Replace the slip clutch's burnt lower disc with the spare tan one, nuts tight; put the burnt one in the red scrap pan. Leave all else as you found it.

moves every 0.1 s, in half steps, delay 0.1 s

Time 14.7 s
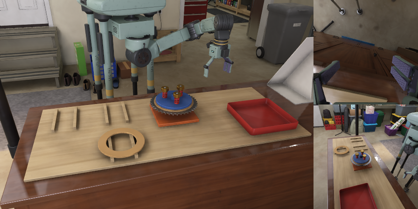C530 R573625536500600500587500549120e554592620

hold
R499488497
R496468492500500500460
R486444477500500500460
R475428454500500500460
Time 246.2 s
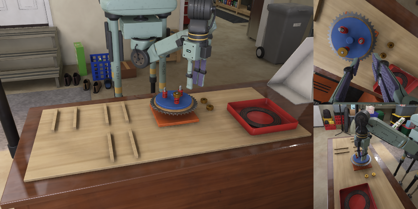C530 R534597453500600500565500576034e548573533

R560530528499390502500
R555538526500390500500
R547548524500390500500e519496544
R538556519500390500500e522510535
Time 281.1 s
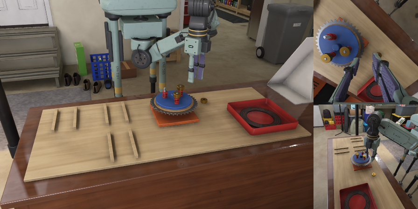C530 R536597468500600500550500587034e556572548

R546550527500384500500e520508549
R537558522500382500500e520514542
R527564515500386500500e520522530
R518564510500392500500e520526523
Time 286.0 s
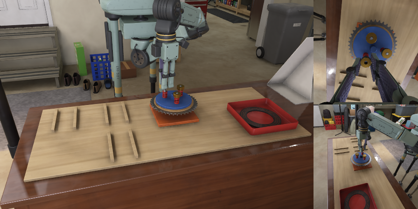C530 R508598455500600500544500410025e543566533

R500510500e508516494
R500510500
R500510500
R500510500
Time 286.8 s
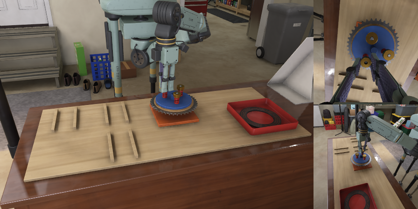C530 R508601455500600500544500410025e545570531

R500502500500600500500
R500502500500622500500
R500502500500624500500
R500504500500624500500
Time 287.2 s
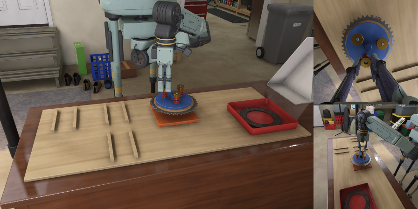C530 R508601455500600500479500402025e546574529

R500504500500626500500e504522487
R500504500500626500500e502512492
R498504499500626500500e501510496
R498504499500624500500e500502500
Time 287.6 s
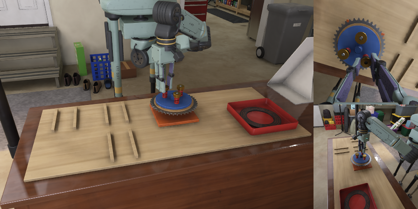C530 R508601455500600500406500467025e547579526

R498504499500622500500e500500500
R498504499500624500500e501498503
R498504499500626500500
R497504501500624500500e500500500
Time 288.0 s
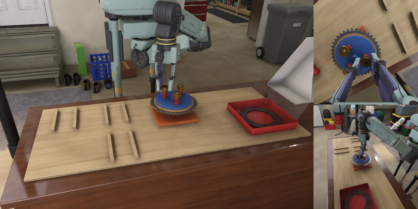C530 R508601455500600500410500543025e547578527

R497504501500626500500
R497504501500624500500e501494504
R497504501500626500500
R497504501500624500500e501496503
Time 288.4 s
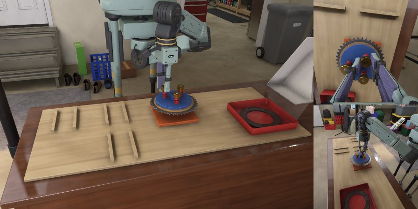C530 R508601455500600500478500597025e547579526

R497504501500624500500e501500503
R497504501500624500500e502502501
R499504502500626500500e502504501
R499504502500626500500e501500503
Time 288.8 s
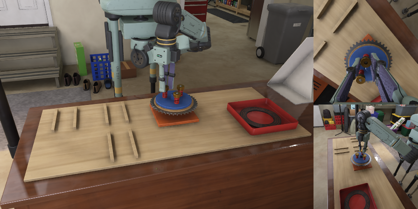C530 R508601455500600500562500578025e547579526

R499504502500626500500e501500503
R499504502500626500500
R499504502500616500510
R499504502500576500509
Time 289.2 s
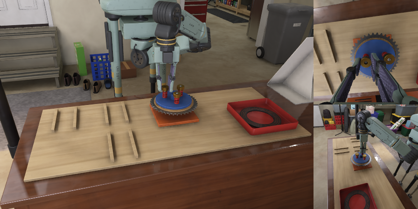C530 R508601455500600500600500500025e547579526

hold
hold
hold
hold
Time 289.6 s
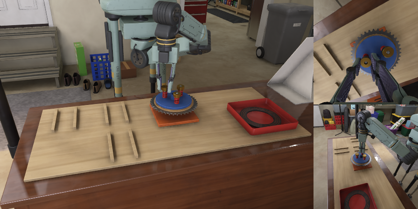C530 R508601455500600500598500478025e547582525

hold
hold
R500498500500494500500
R500500500500452500500e499482510
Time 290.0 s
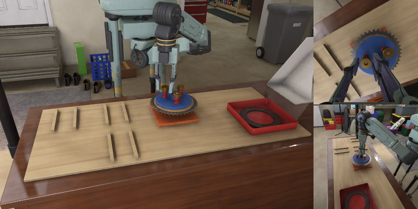C530 R508601455500600500598500480034e548582525

R500500500500406500500
R500500500500382500500
R500500500500380500500
R500500500500380500500
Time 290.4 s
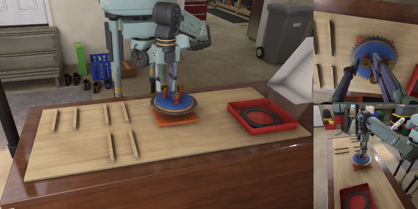C530 R507602455500600500585500553034e547576528

R500498500500378500500
R500498500500380500500
R500500500499378502500e496484511
R500500500499380502500e499490508
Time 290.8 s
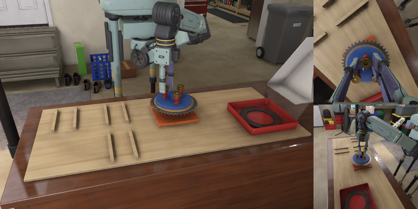C530 R507601455500600500523500597034e545571531

R500500500500380500500e501498503
R500500500500378500500e501502498
R500500500500378500500e501504498
R501500498500380500500e501504498
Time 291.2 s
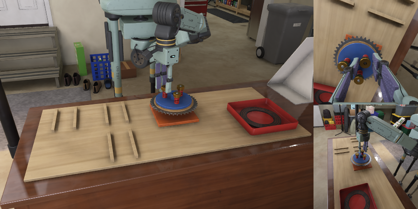C530 R507601455500600500439500579034e545570531

R500500500500378500500e499496502
R500500500500378500500e500500500
R500500500500376500500e499496502
R500500500500380500500e501504498
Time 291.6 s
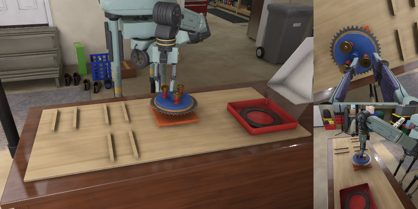C530 R507601455500600500400500503034e545570532

R500500500500380500500e500502500
R500500500500378500500e501504498
R500500500500388500482
R500500500500426500500
